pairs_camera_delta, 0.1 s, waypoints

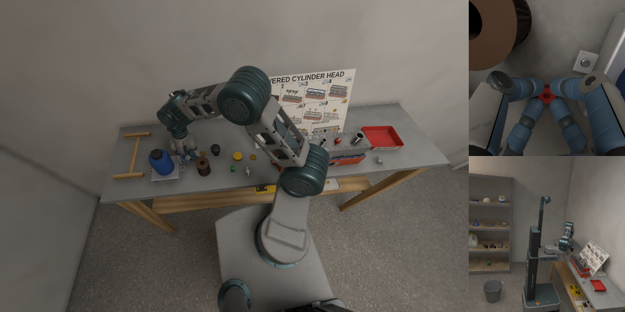R -199 1 799, 0 53 85, -92 -34 21, 17, tips 0 -18 158, 18 0 157, 0 18 158, -18 0 158. Base. Head -10 58. Camera 697, 0 -53 -85

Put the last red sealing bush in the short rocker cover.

position x=+0 y=-2 z=-3 rotation rx=+0.1 ry=-0.1 rz=+0.0 grip=-16 thumb thumb_x=+0 thumb_y=+3 thumb_z=-3 index index_x=-10 index_y=+0 index_z=-5 middle middle_x=+0 middle_y=-10 middle_z=-5 ring ring_x=+10 ring_y=+0 ring_z=-5 | base forward=+0 left=+0 turn_left=+0.0 | head pan=+0.0 tilt=-0.3
